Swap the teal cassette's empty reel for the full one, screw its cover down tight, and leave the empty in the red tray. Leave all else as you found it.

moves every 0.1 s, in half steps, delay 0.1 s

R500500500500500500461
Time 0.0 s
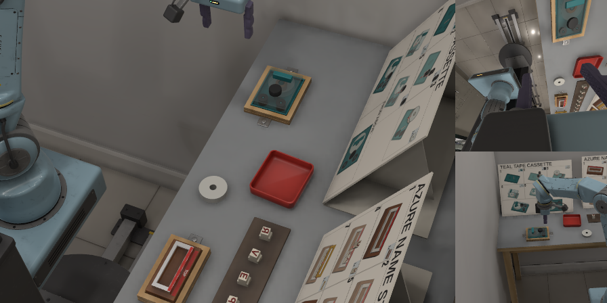C552 R478740512499600500591501459072e404669482

R511500496500520500500
R528500491500552500500
R539502487500578500500
R541506485500594500500
R537508487500602500500
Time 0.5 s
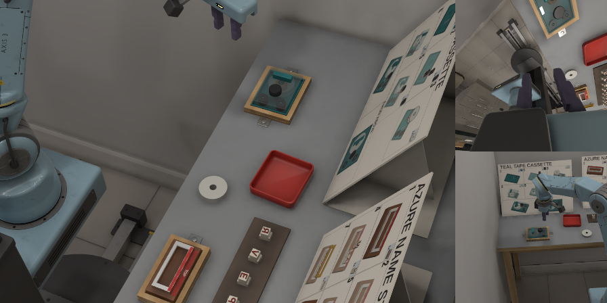C552 R484741510499600500565500424033e407671484

R535508488500606500500
R532510490500606500500
R530512489500606500500
R529514489500604500500
R524516490500604500500
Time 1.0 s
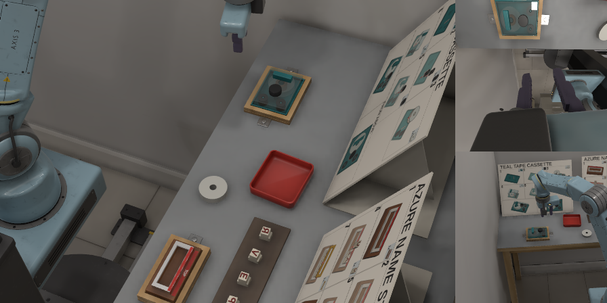C552 R493743506499600500471499404033e414674489

R524518492500604500500
R524518492500604500500
R520520492500604500500
R518524493500606500500
R517524495502604498500
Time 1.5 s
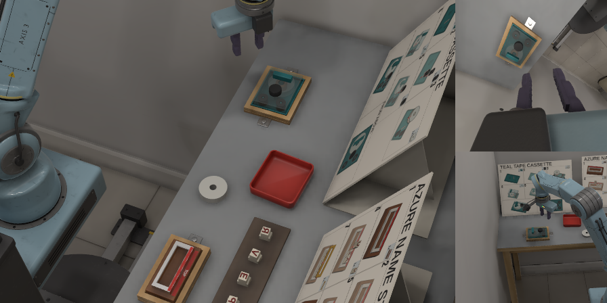C552 R499749504499600500404499472033e419678497

R517524495500604498500
R515528495500606500500
R513530496502604500500
R511530494502604500500
R509532496500604500500
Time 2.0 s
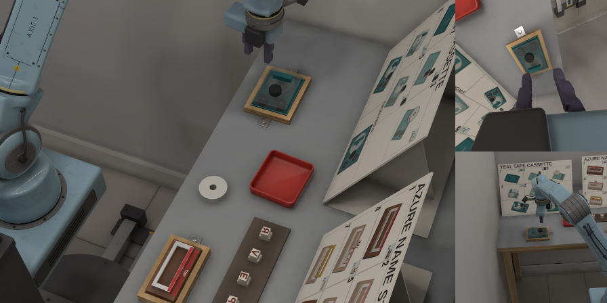C552 R503756503500600500424500565033e424684507

R509536498500606500500
R506538499500604500500
R505540497500602500500
R504544499502596500500
R502544500502576500500
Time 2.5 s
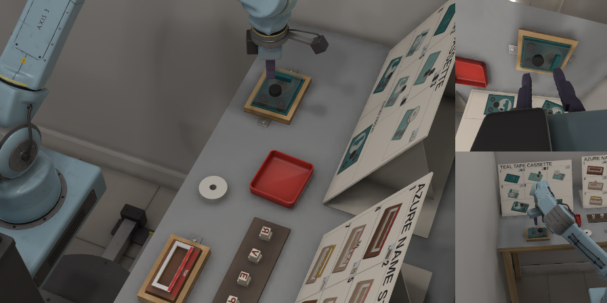C552 R505766502500600500512500599033e428694521

R502536500500542500500
R500522500498516500500
hold
hold
R500502500
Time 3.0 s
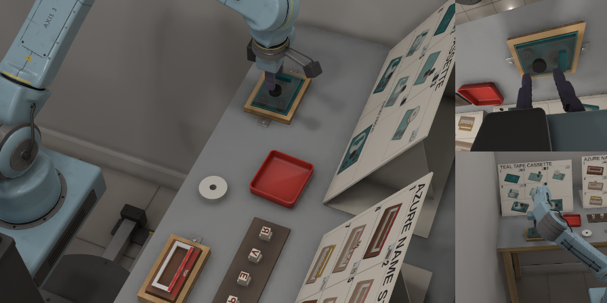C552 R506773502500600500540500592033e430702528

R500514498
R501526496
R502530498502500498500
R502526500
R501518504500500500500
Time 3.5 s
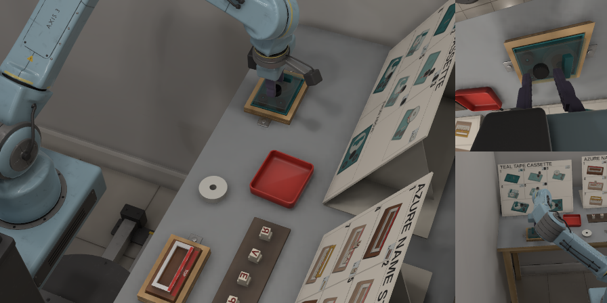C552 R506778502500600500539499592033e432703528

R501512506500500500481
R501506504
hold
hold
hold
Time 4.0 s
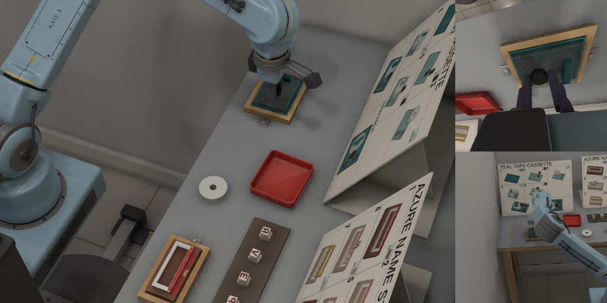C552 R506780502500600501539499592024e432705529

hold
R500500500498494500500
R502500498498472500500
R506502499500446500500
R508502500500418500500
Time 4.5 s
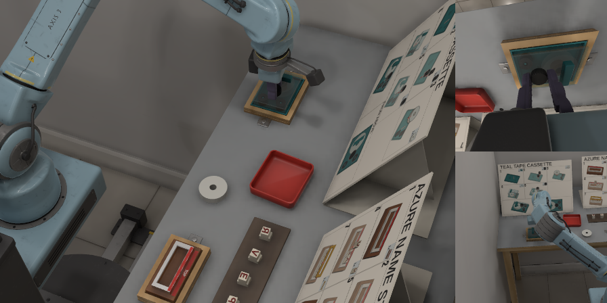C552 R506780502500600500525499597024e432704528

R510502500498398500500
R510500502498388500500
R511500504498386500500
R509500508498386498500
R509502508498388498500
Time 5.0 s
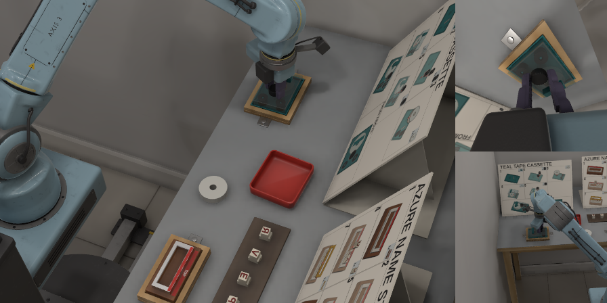C552 R509780503500600500434500575024e435697517

R504502509498386500500
R504502511498386500500
R500500512498384500500
R498502512500386500500
R496502509500388500500
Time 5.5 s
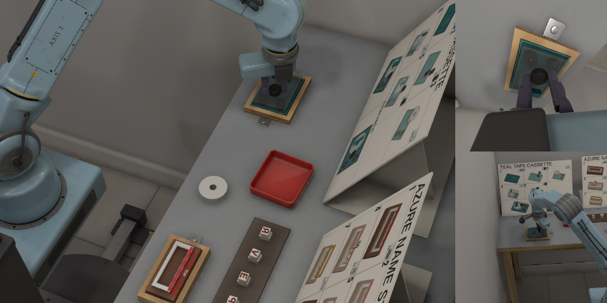C552 R510780506500600500403500476024e437692506

R494500509500386498500
R493500507500386498500
R491502504498388498500
R489502502498388498500
R488500500498388500500
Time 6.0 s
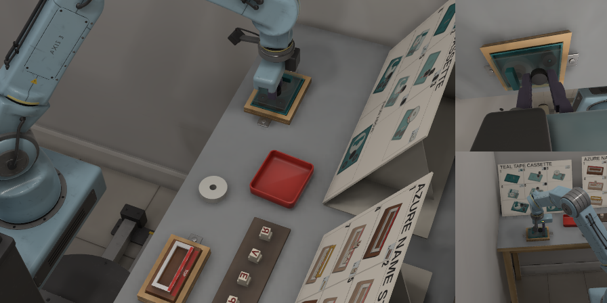C552 R508780508500600500475500403024e437688497

R488500498498388500500
R489500496498386500500
R491500492498386500500
R492500490498388500500
R494500489498388500500
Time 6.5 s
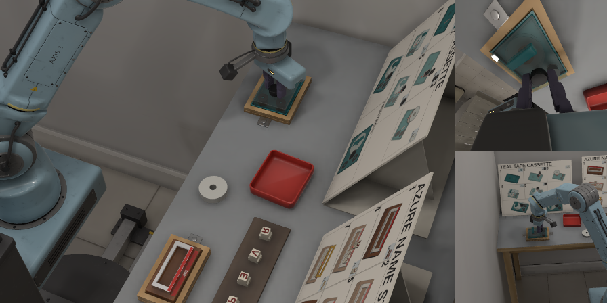C552 R505780507500600500573500432024e438686487

R496500489498386500500
R498502487498390500500
R500502488498390500500
R502502488498392500500
R504502491498392500500
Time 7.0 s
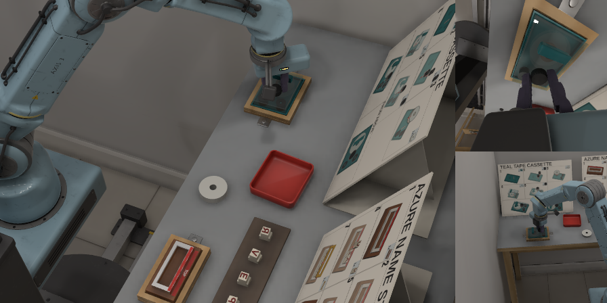C552 R504780504500600500595500530024e439686478

R508502491498392500500e515510462
R509502494500394500500
R509502494500404500500
R507502497500426500500
R504502499500454500500
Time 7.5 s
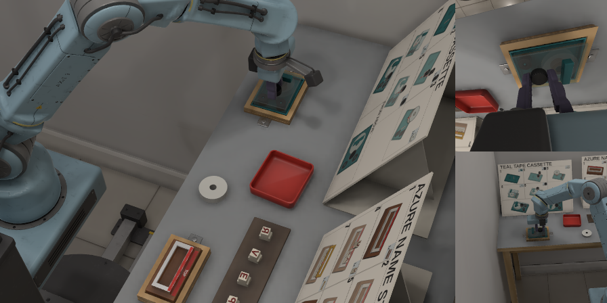C552 R506780502500600500531500595024e443688469

R502502500500482500500
hold
hold
R500502500500500500510
R500502500500500500508
hold
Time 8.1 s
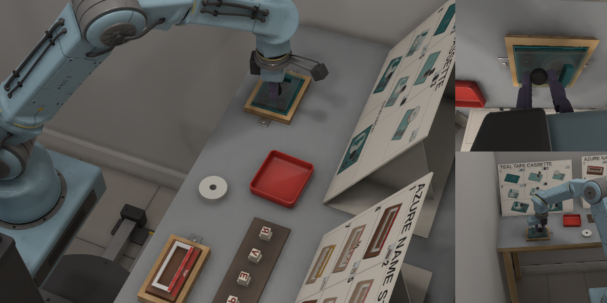C552 R507780502500600500517500599025e444689467

hold
R500500500500506500500
R498500498500518500500
R495500495500538500500
R490500500500570500500
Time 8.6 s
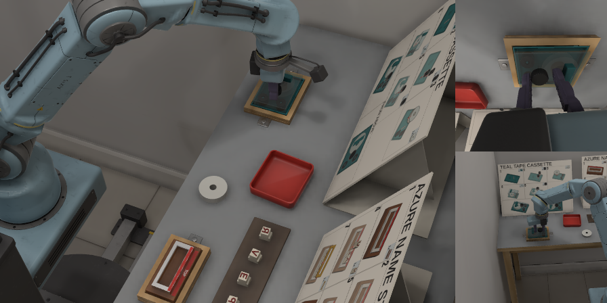C552 R507780502500600500523500597032e443688468

R489498506500596500500
R490498510502606500500
R492500511502606498500
R494500511500608498500
R495500513500606500500
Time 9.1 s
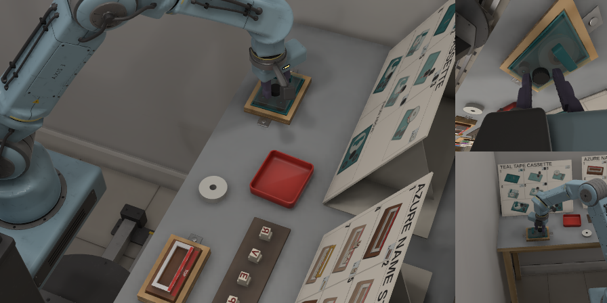C552 R504780503500600500589500546032e440686475

R499500514502608500500
R503500515502612500500
R506500513502612500500
R508500512500612500500
R510500510500612500500
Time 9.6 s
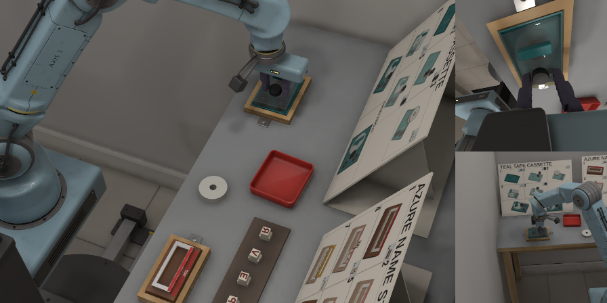C552 R504780507500600501585500447032e437685485

R513500508502614500500
R513500505502616500500
R514500501502618500500
R514500499502616500500
R515500495502618502500
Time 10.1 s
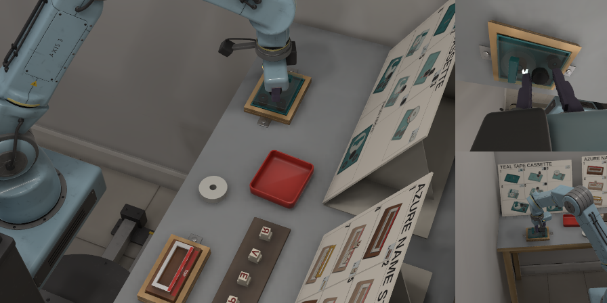C552 R507780509501600500493500400032e437688495

R514500492502618502500
R510500490500618500500
R507502487500618500500
R505500487502616500500
R503500484502618500500e499512528
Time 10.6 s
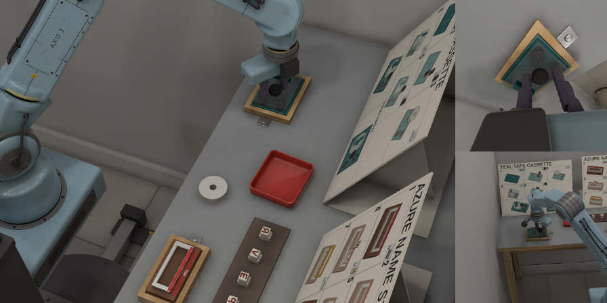C552 R511780506500600500407500462032e437691505

R499500486502616500500
R495502485502618500500
R492502488502618502500
R490500490502618502500
R487500492500616500500
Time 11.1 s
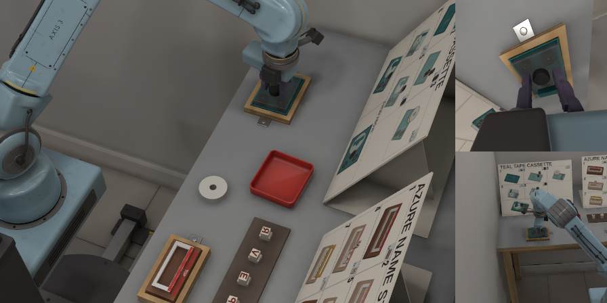C552 R510780503500600500426500567032e436696514

R485500495500618500500
R484502499500616500500
R487502502502602500500
R493500505502570500500
R499500504500538500482
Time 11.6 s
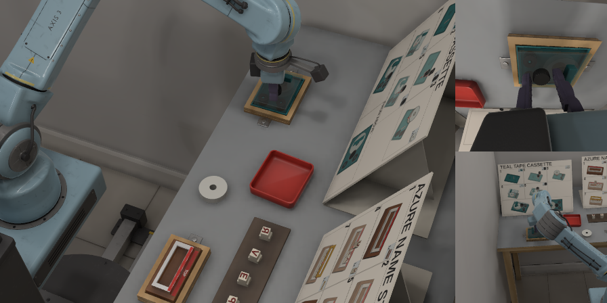C552 R506780502500600500523500597032e433703527

R499500504
hold
hold
R500500500500500500500
hold
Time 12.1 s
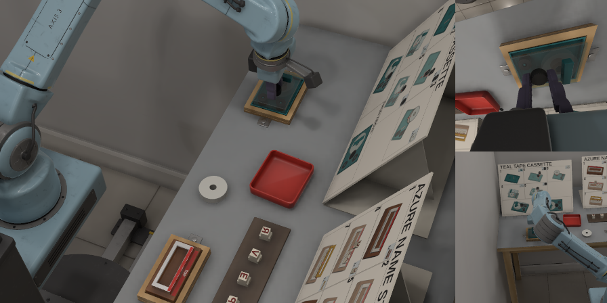C552 R506780503500600500539500592023e432705530

R502500498500488500500
R504500499500462500500
R507500497498434500500
R508500500498408500500
R510500500498392500500
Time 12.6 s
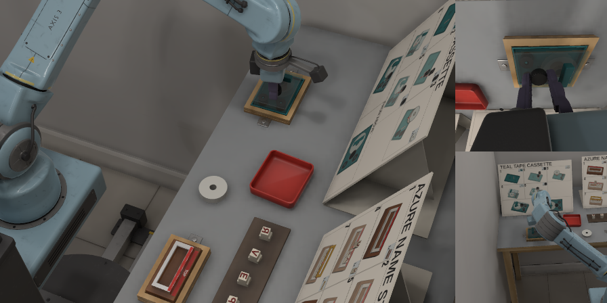C552 R507780502500600500513500599023e433703527

R512500502500388500500
R509500504500386500500
R509500508498388500500
R506500509498386498500
R504500511498384498500
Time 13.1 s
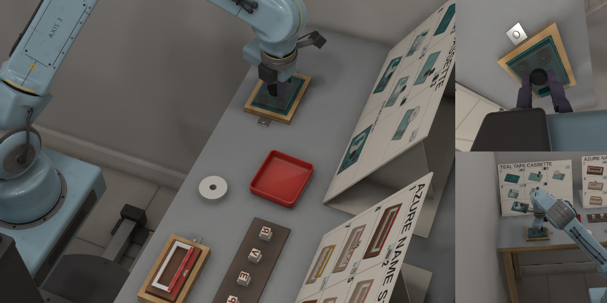C552 R510780503500600500421500561023e435695514

R502500511498386500500
R500500510500386500500
R498500510500388500500
R496500509498388498500
R492500509498386498500
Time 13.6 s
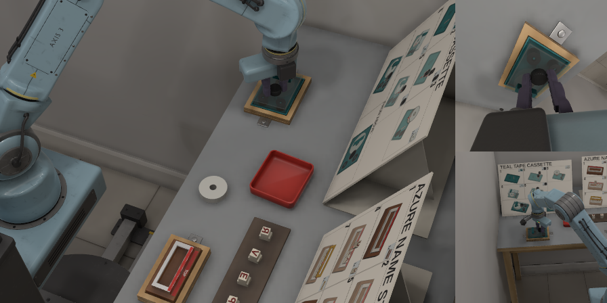C552 R510780506500600500409500458023e437691504

R491500506500388500500
R491500504498388500500
R489500502498388500500
R488500500498388498500
R488500498500386500500
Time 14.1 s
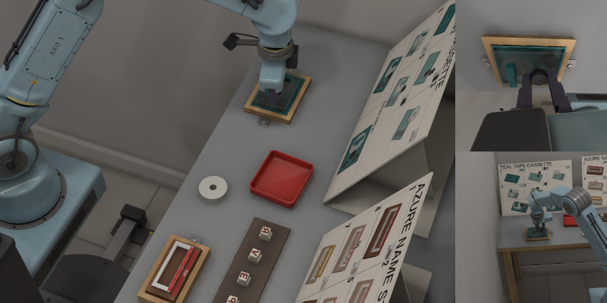C552 R508780508500600500493500400023e437688495

R489500496498384500500
R491500492498386500500
R492500490498386500500e506496456
R494500489500388500500
R496500489500388500500
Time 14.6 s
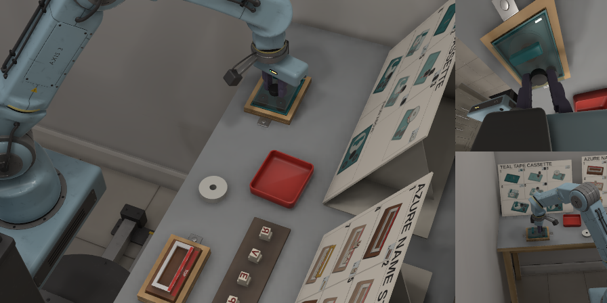C552 R505780507500600500585500447023e438686484

R498500487498388500500
R502500488498392500500
R504500489498392500500
R506500491498390500500
R508500491500392500500
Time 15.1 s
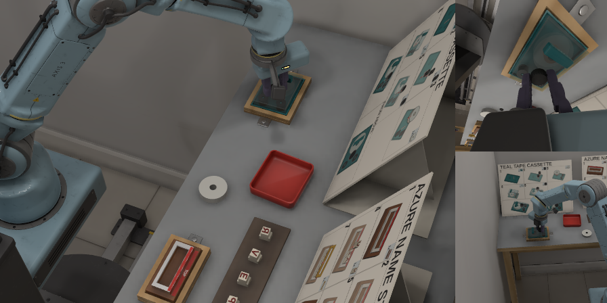C552 R505780504500600500588500547023e440686475

R509500494500396500500
R509500496498412500500
R507500497498436500500
R504502499500466500500
R502502500500490500500
